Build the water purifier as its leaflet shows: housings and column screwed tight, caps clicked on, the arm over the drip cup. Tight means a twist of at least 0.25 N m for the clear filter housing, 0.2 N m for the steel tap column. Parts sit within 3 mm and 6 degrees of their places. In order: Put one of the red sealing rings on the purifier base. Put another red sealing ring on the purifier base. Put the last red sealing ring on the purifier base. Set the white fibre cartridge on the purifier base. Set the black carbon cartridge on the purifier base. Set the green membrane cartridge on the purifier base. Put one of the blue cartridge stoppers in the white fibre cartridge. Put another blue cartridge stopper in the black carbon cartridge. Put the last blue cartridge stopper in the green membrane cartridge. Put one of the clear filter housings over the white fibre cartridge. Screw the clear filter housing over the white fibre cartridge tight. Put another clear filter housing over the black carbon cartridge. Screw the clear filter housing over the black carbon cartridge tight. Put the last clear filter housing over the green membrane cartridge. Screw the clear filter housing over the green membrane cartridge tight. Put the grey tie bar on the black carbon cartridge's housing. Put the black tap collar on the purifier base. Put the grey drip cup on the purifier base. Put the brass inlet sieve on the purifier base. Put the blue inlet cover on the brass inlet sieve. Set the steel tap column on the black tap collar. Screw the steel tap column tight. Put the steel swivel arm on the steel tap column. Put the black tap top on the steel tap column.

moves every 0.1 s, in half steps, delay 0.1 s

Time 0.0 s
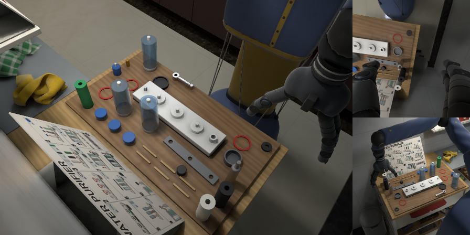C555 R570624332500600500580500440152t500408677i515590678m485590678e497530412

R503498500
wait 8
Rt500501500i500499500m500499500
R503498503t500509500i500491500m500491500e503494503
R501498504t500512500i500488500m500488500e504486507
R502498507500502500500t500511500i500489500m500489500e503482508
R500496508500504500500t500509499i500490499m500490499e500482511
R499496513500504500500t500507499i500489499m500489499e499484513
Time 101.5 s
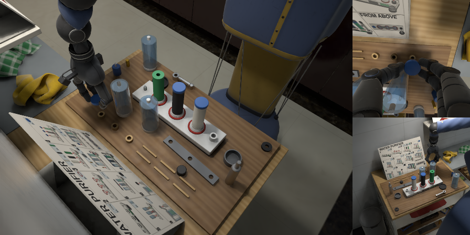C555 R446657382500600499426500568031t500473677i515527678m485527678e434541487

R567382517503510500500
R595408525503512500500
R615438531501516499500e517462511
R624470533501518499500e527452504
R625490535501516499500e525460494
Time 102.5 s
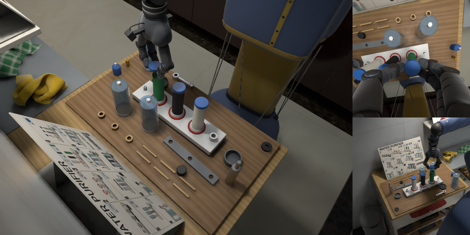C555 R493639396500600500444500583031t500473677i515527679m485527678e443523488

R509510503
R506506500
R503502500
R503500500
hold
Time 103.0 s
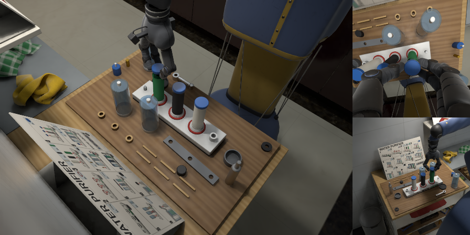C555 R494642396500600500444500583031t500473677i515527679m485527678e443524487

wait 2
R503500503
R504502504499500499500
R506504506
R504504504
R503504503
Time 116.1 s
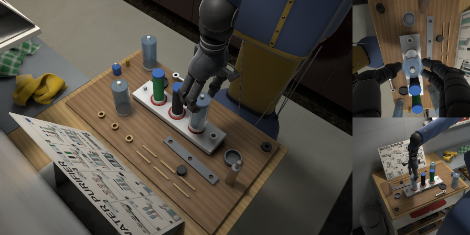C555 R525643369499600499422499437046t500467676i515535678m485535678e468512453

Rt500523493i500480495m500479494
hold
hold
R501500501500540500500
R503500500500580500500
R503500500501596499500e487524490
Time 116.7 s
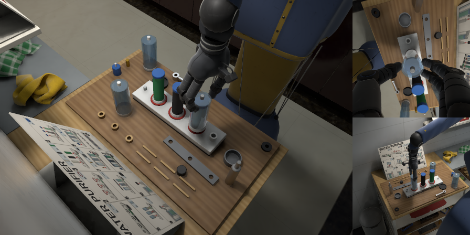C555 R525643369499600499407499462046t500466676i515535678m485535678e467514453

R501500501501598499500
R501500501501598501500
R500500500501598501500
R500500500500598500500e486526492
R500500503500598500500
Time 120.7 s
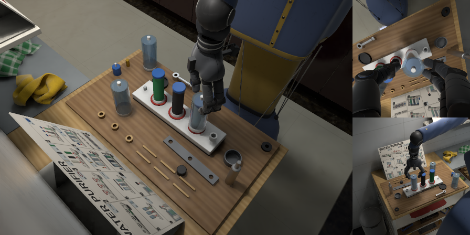C555 R524643370501600500553499415055t500462676i515540678m485540678e455531451

R503496500500408500500e506484506
R503498500500408500500
R501496499499406501500
R501496499499406501500e510480504
R501498499500406500500
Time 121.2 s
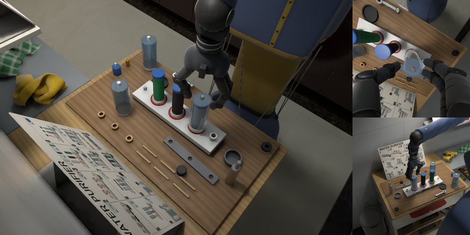C555 R524643370501600500599499487054t500462676i515539678m485539677e458526452

R501498499500406500500
R501498499500406500500e513480501
R504496499500404500500
R504496499499402501500
R504496499499402501500t500498500m500500501e517478503
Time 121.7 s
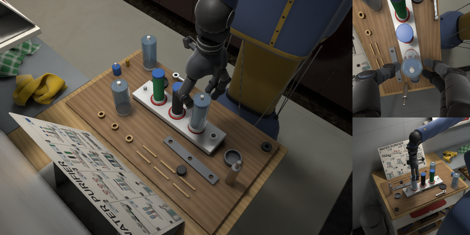C555 R524643369500600501572499570054t500462676i515539678m485538677e462520452

R504496499500402500500
R506496500500402500500e518478501
R504496499499404499500
R504498499499404499500e518478501
R506498500499402501500m500501500
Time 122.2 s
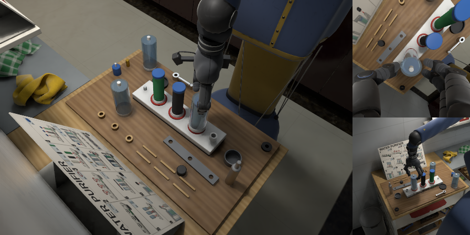C555 R524642369500600502488498599056t500460676i515539678m485538678e468513452

R506496500499402501500
R507496501500402500500e518478504
R504496501500404500500
R504496501500404500500t500499500e520478505
R504498501500402500500
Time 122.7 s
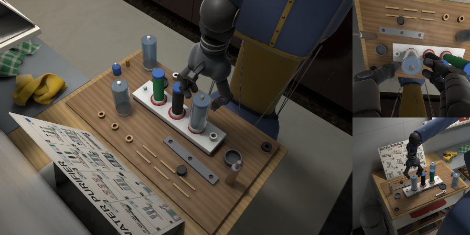C555 R525642369499600501413498550056t500460676i515539678m485539678e474506453

R506498503499402499500e519478507
R504500504499404499500t500504500i500495500m500495500
R503500503499404501500
R503504503499406501500i500495500m500495500
R504502501500434500500t500504501i500501500m500495500e511490500
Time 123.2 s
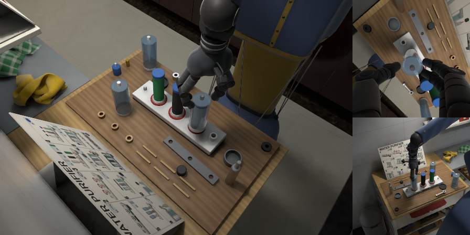C555 R525643370499600499407499462051t500463676i515537678m485536678e480500454

Rt500504501m500499500
Rt500502499i500497499m500498499
R504500501500500500500t500510497i500488498m500490498
Rt500519494i500481496m500482496
R503498500500502500500t500523492i500479494m500479494
R504498499500534500500i500480495
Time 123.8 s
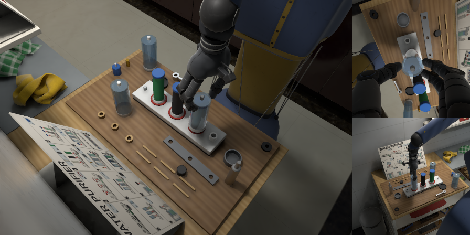C555 R525643370499600499412499452046t500466676i515535678m485534678e481499455

R504498499500572500500t500524492i500479494m500480494
R504498499500592500500i500480495e476524493
R503498497500598500500
R501498499500598500500e476528493
R501498499500598500500
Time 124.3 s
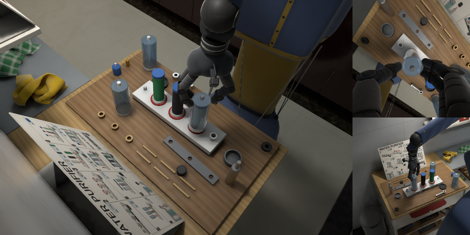C555 R525643369499600500402499521045t500466676i515535678m485534678e475505453

R499498499500598500500e476528493
R499498499500598500500
R497498500500598500500e476528496
R497498500500598500500
R497498503500598500500e476528496
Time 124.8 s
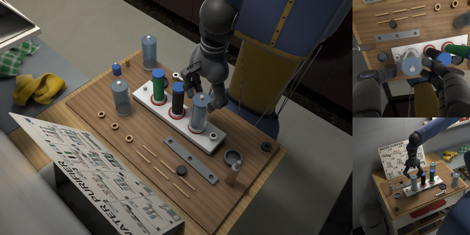C555 R525643369499600501458499591045t500466676i515534678m485533678e469512452

R497498503500598500500
R497498503501598501500e479528496
R496498504503598500500
R497498506501598501500e479526499
R497498506501598501500
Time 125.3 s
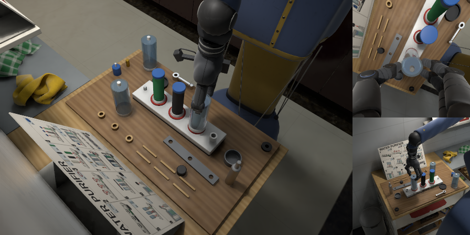C555 R525643368501600501548499588045t500466676i515534678m485533678e463519451

R499500507500598500500e480524500
R497498509500598500500
R499498510503596500500
R500500508503594500500e483526500
R500498508501594501500
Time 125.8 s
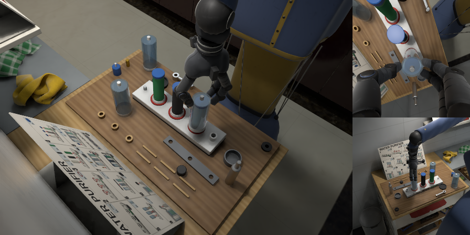C555 R524643369501600500599499516045t500466676i515534678m485533678e458526452

R503498508501594501500e484522499
R503500508501594499500e484522499
R503500508500594500500e486522500
R504498507501592501500e487524496
R506498506503592500500e489524495
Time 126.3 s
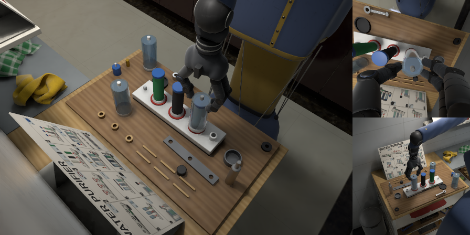C555 R524644370501600499574499433045t500467676i515535678m485534678e455531451

R506500506501594499500e490522496
R506498506500594500500t500520494i500482496m500482496e490520496
R507498504501592501500t500508498i500492499m500492499e493518493
R507500501501592501500t500499500i500500499m500501500e494520492
R507500501500576500500t500498500i500501500m500501500
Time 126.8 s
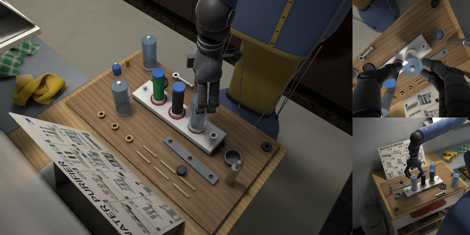C555 R525644370500600499496499400047t500466676i515536678m485535678e453535450

R506500503500538500500t500497500i500503500m500503500
Rt500497500i500503500m500502500
R503498500
R503498500500500500500m500501500
Ri500499500
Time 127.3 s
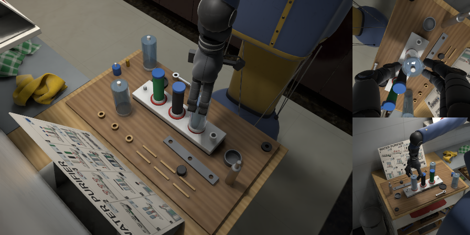C555 R525644370500600499470499405054t500462676i515540678m485538678e453537449

Ri500499500
R503496500500482500500t500499500
R503494500500446500500t500498500e501490504
R501492501500418500500
R501492501500408500500e504484507
R500494500500406500500e507482507
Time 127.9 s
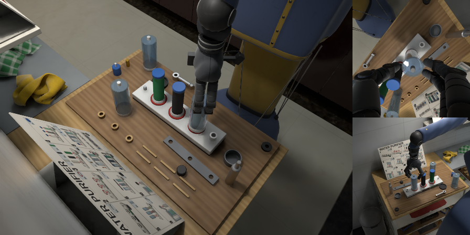C555 R525643370501600499514499401056t500461676i515539678m485539678e454533451

R500494500500406500500
R500496500499406501500
R500496500499406501500e507484504
R501498499500406500500
R501498499500408500500e510484501
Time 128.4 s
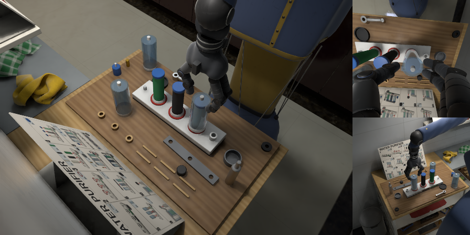C555 R524642370501600500586499449056t500460676i515539678m485539678e456528452

R501498499500408500500t500499501
R501496499500406500500e513480501
R503498500499406501500
R504498499499404501500e516480501
R503498497500404500500
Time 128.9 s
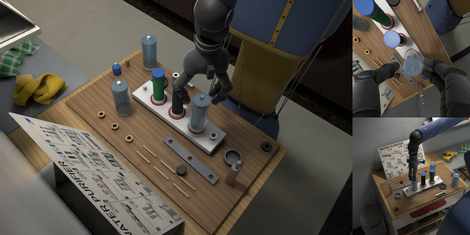C555 R524643370501600501594499534057t500459677i515539678m485539678e460522452

R503496497500404500500e517478500
R504496499500402500500
R506496500499402501500
R504500499497402500500e516480501
R504498499499402499500
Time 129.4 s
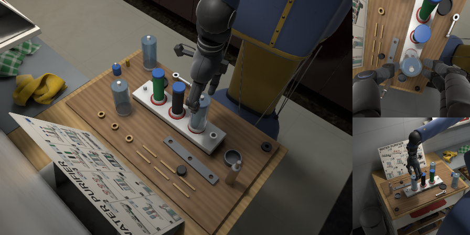C555 R524643369500600501529499596057t500459677i515539678m485539678e466516452

R506496500500404500500e521478501
R506498500500404500500
R506498500499402501500e520478502
R507498501499402501500
R506496503500402500500e518476504
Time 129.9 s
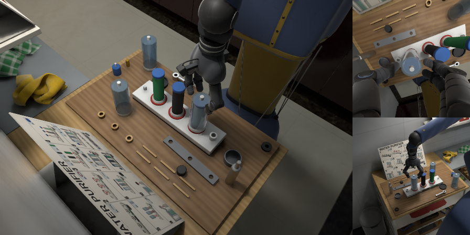C555 R525643369499600501441499581057t500459677i515539678m485539678e472509452

R504496501500404500500
R504498501500404500500e517480505
R504500501499402499500
R503502503500402500500t500505500i500495500m500495500e517480505
R503502503500404500500
